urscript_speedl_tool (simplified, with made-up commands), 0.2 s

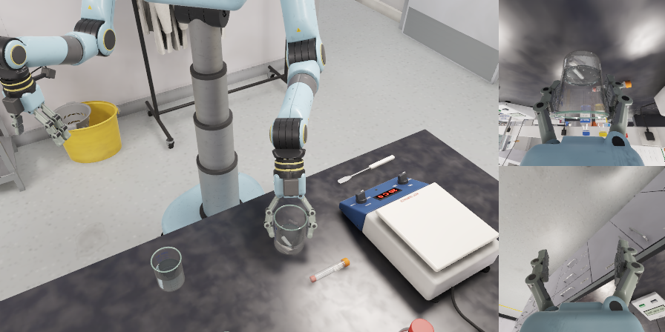R -529 645 829, 0 100 0, 96 0 -29, 104. L 77 760 606, 2 86 -51, 100 -1 1, 73. Camera 805, -1 67 74, 100 2 0

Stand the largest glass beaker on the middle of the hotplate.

right: speedl(in_tool([0.000, 0.000, 0.000, 0.00, 0.00, 0.00]), a=5)
right: rq_move(0)
left: speedl(in_tool([0.000, 0.000, 0.000, 0.00, 0.00, 0.00]), a=5)
left: rq_move(124)
